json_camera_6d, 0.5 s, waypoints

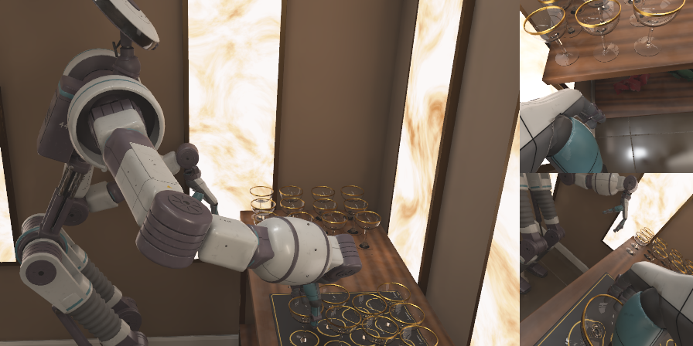R 121 355 1538, -4 92 38, -31 -37 87, 79, tips 21 7 153, 30 107 154, 6 106 154. L -231 186 2135, -34 94 -4, -79 -31 -53, 119, tips 21 14 152, 30 -130 154, 6 -130 154. Base. Camera 1732, 4 -93 -38
{"right": {"position": [0.121, 0.355, 1.538], "rotation": [-0.949, 0.084, -0.304, -0.312, -0.372, 0.874], "gripper": 0.079, "thumb": [0.021, 0.007, 0.153], "index": [0.030, 0.107, 0.154], "middle": [0.006, 0.106, 0.154]}, "left": {"position": [-0.231, 0.186, 2.135], "rotation": [0.505, 0.151, -0.850, -0.792, -0.311, -0.526], "gripper": 0.119, "thumb": [0.021, 0.014, 0.152], "index": [0.030, -0.130, 0.154], "middle": [0.006, -0.130, 0.154]}, "base": [0.000, 0.000, 0.000]}

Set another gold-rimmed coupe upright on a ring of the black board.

{"right": {"position": [0.122, 0.347, 1.535], "rotation": [-0.949, 0.084, -0.304, -0.313, -0.372, 0.874], "gripper": 0.115, "thumb": [0.021, -0.011, 0.153], "index": [0.029, 0.125, 0.155], "middle": [0.005, 0.127, 0.154]}, "left": {"position": [-0.231, 0.186, 2.135], "rotation": [0.505, 0.151, -0.850, -0.792, -0.311, -0.526], "gripper": 0.119, "thumb": [0.021, 0.013, 0.152], "index": [0.030, -0.130, 0.154], "middle": [0.006, -0.130, 0.154]}, "base": [0.000, 0.000, 0.000]}
